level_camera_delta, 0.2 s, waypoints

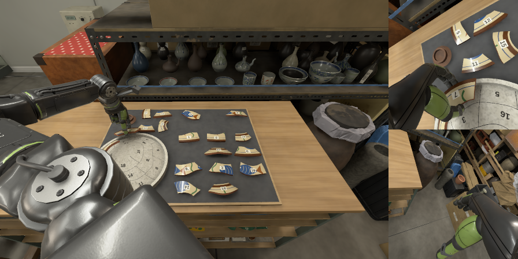R 470 229 -114, 0 100 0, 71 0 70, 96, tips 15 -12 123, 21 106 124, 4 106 125, -13 107 122, -28 104 102. L -293 517 501, 11 91 -39, 28 -41 -87, 43, tips 15 -17 124, 24 -74 125, 6 -75 125, -10 -42 56, -22 -42 51. Base. Head 46 46. Camera 593, 0 72 70, 100 0 0

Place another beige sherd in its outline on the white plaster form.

R500500500 L501499500500501500486t501489498i499506499m500506498r500501501l501500500 B500500500 E499500
